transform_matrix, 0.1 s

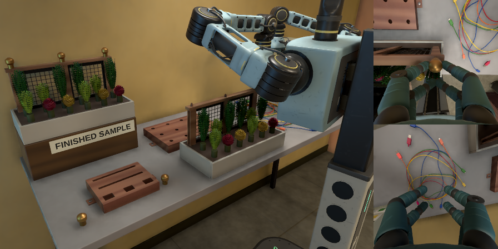R 362 -320 249, -1 1 -100, 42 91 0, 30, tips 19 -23 131, 19 23 131, -19 23 131, -19 -24 131. L 297 -86 232, 0 0 -100, -17 -98 0, 19, tips 19 17 131, 19 -18 131, -19 -5 126, -19 6 126. Base. Camera -248 900 552, 63 -66 -41, -73 -69 0
right matrix: -0.909 0.417 -0.006 0.362 0.417 0.909 0.007 -0.320 0.008 0.004 -1.000 0.249; gripper: 0.030; thumb: 0.019 -0.023 0.131; index: 0.019 0.023 0.131; middle: -0.019 0.023 0.131; ring: -0.019 -0.024 0.131
left matrix: 0.985 -0.175 0.003 0.297 -0.175 -0.985 -0.002 -0.086 0.004 0.001 -1.000 0.232; gripper: 0.019; thumb: 0.019 0.017 0.131; index: 0.019 -0.018 0.131; middle: -0.019 -0.005 0.126; ring: -0.019 0.006 0.126
base: 0.000 0.000 0.000

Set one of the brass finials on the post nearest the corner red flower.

left matrix: 0.985 -0.175 0.003 0.297 -0.175 -0.985 -0.002 -0.086 0.003 0.002 -1.000 0.231; gripper: 0.005; thumb: 0.019 0.015 0.131; index: 0.019 -0.015 0.130
